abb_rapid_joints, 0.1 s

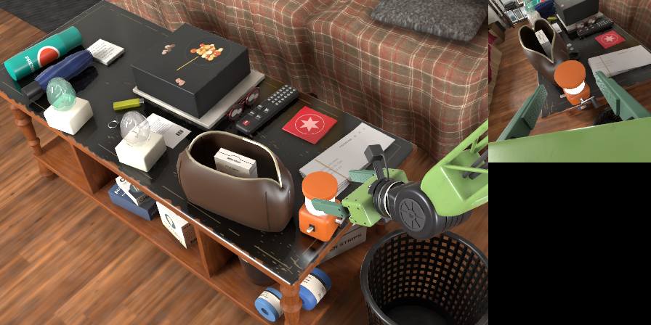R joints -5 53 102 32 -34 164, 1070 20 161, 81 -22 -54, -27 -96 0, 90. Torso joints 377. Camera 717 704 1074, 44 -53 -73, -83 -56 -9
MoveAbsJ [-5.2,52.8,101.5,32.3,-33.9,164.1], vmax, fine, tool0;
g_MoveTo 89.7;
Set_torso [377.1];

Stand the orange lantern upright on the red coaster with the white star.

MoveAbsJ [-4.6,55.2,97.8,32.4,-32.6,163.2], vmax, fine, tool0;
